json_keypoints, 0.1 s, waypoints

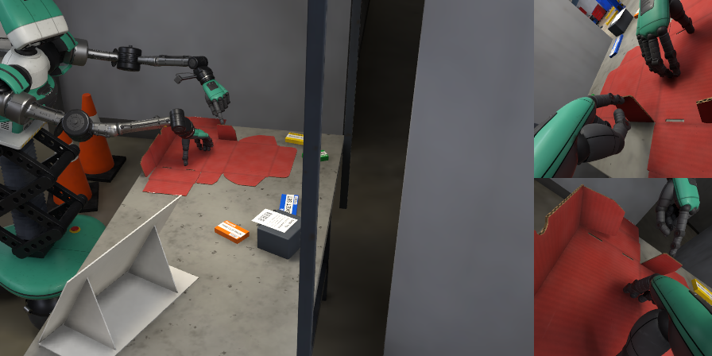R 692 -36 795, 3 2 -100, 24 97 3, 96, tips 16 -12 122, 21 106 124, 4 107 125, -13 107 122, -28 104 102. L 735 177 850, 25 -1 -97, -62 77 -16, 0, tips 33 -78 94, 35 -119 117, 5 -40 64, -10 -38 59, -22 -38 54. Base. Camera 1365 -2208 2071, -16 84 -52, 98 18 0
{"right": {"points": [688.2, -39.2, 914.7, 677.9, -92.6, 793.0, 705.7, 20.0, 796.6], "thumb": [15.6, -12.5, 121.8], "index": [21.2, 105.7, 124.2], "middle": [4.2, 107.0, 125.2], "ring": [-12.7, 106.7, 121.7], "little": [-28.2, 104.3, 102.1]}, "left": {"points": [705.2, 178.1, 966.1, 728.5, 184.6, 848.2, 740.9, 169.1, 851.5], "thumb": [32.7, -77.8, 94.5], "index": [34.9, -118.7, 117.5], "middle": [5.3, -40.1, 63.7], "ring": [-9.6, -37.5, 58.9], "little": [-21.8, -37.6, 54.3]}, "base": [0.0, 0.0, 0.000]}

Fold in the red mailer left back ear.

{"right": {"points": [690.8, -36.2, 888.5, 676.5, -92.6, 768.5, 705.0, 19.9, 768.4], "thumb": [18.8, -8.4, 123.1], "index": [21.1, 106.2, 124.3], "middle": [3.0, 108.6, 127.1], "ring": [-12.6, 106.8, 121.6], "little": [-28.2, 104.8, 102.7]}, "left": {"points": [711.1, 171.7, 953.6, 733.6, 169.4, 835.3, 746.0, 154.1, 839.7], "index": [33.4, -118.7, 117.2], "middle": [5.3, -40.4, 64.2], "ring": [-9.5, -37.8, 59.6], "little": [-21.7, -37.6, 54.2]}, "base": [-0.1, 0.1, -0.001]}
